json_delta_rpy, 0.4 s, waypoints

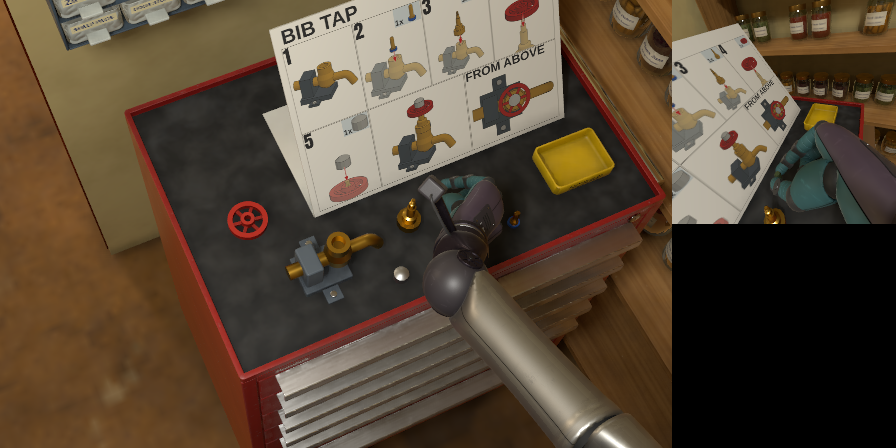R 573 -271 119, 66 26 -71, 36 -93 -1, 0, tips 16 37 124, 16 57 126, 6 44 66, -10 41 59, -21 40 54. Base. Camera 1 29 1300, 42 -11 -90, -19 -98 4

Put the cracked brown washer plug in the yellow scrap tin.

{"arm": {"position": {"x": 30.2, "y": -107.7, "z": -20.0}, "rotation": {"roll": -0.3, "pitch": -0.2, "yaw": -8.0}, "thumb": {"thumb_x": 0.9, "thumb_y": 10.0, "thumb_z": -3.0}, "index": {"index_x": 2.0, "index_y": -10.2, "index_z": -3.0}, "middle": {"middle_x": 0.0, "middle_y": 1.0, "middle_z": -2.0}, "ring": {"ring_x": -1.0, "ring_y": 1.0, "ring_z": -2.0}, "little": {"little_x": -0.1, "little_y": 1.2, "little_z": -2.2}}, "base": {"forward": 0.0, "left": -0.6, "turn_left": 0.0}}
